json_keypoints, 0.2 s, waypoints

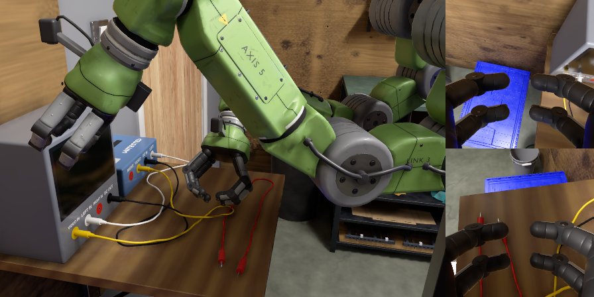R 431 126 952, 10 70 -71, 99 -14 0, 19, tips 18 -18 131, 18 18 131, -18 18 130, -18 -18 130. L 575 340 1132, 60 7 -80, 13 -99 1, 19, tips 18 18 131, 18 -18 131, -18 -18 131, -18 18 130. Base. Camera 288 749 1324, 18 -91 -38, -98 -20 1
{"right": {"points": [418.6, 41.9, 1037.6, 411.1, 128.4, 952.5, 450.0, 122.7, 952.4], "thumb": [18.0, -17.7, 131.0], "index": [18.4, 17.6, 130.6], "middle": [-18.4, 18.0, 130.3], "ring": [-18.4, -17.8, 130.5]}, "left": {"points": [503.3, 331.8, 1227.8, 577.9, 320.4, 1132.5, 572.9, 359.2, 1131.9], "thumb": [18.4, 17.6, 130.6], "index": [18.4, -17.5, 130.7], "middle": [-18.4, -18.0, 130.5], "ring": [-18.4, 18.1, 130.5]}, "base": [0.0, 0.0, 0.000]}

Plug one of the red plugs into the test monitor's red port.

{"right": {"points": [415.9, 63.2, 1002.0, 391.9, 151.9, 922.3, 431.1, 153.8, 922.3], "index": [18.4, 17.8, 130.7], "middle": [-18.4, 18.5, 130.6], "ring": [-18.4, -18.5, 130.6]}, "left": {"points": [504.2, 330.4, 1226.9, 578.6, 320.1, 1131.2, 573.2, 359.4, 1131.0], "thumb": [18.4, 17.7, 131.0], "index": [18.4, -17.8, 130.8], "middle": [-18.4, -18.1, 130.6], "ring": [-18.4, 18.2, 131.0]}}
